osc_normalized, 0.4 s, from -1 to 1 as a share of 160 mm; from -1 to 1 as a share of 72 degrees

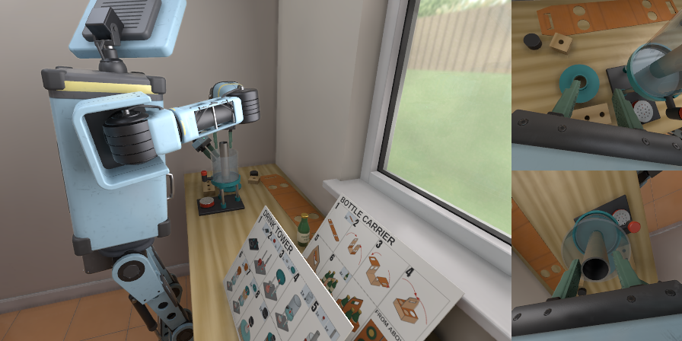R 377 136 293, 0 -1 -100, -91 42 0, 50. L 395 292 184, 49 -42 -77, -64 -77 1, 51. Base. Camera -50 -870 641, 46 79 -40, 86 -51 -1

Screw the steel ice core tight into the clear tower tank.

[0.005, -0.005, -0.007, 0.010, 0.000, 0.000, 0.09, 0.000, 0.000, 0.000, 0.000, 0.000, 0.000, 0.06, 0.000, 0.000, 0.000]
